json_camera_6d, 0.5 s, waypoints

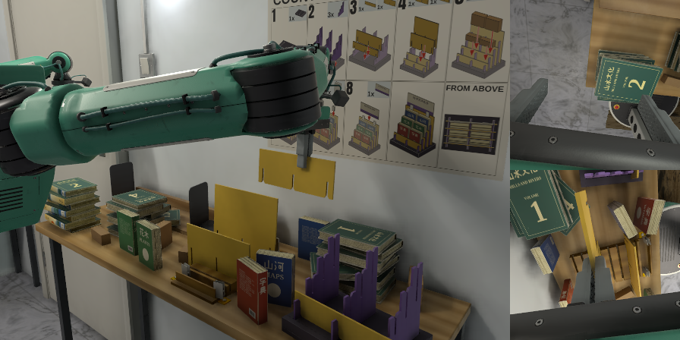R 106 -18 908, -4 98 21, -68 13 -72, 2. L -636 -150 1420, 1 97 24, 73 16 -67, 110. Base. Camera 1283, -1 -97 -24
{"right": {"position": [0.106, -0.018, 0.908], "rotation": [0.727, 0.175, -0.664, -0.685, 0.125, -0.718], "gripper": 0.002}, "left": {"position": [-0.636, -0.150, 1.420], "rotation": [0.687, -0.185, 0.703, 0.726, 0.157, -0.669], "gripper": 0.110}, "base": [0.000, 0.000, 0.000]}

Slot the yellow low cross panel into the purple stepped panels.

{"right": {"position": [0.175, 0.063, 0.748], "rotation": [0.684, 0.181, -0.706, -0.729, 0.151, -0.667], "gripper": 0.000}, "left": {"position": [-0.636, -0.151, 1.420], "rotation": [0.687, -0.185, 0.703, 0.726, 0.158, -0.669], "gripper": 0.110}, "base": [0.000, 0.000, 0.000]}
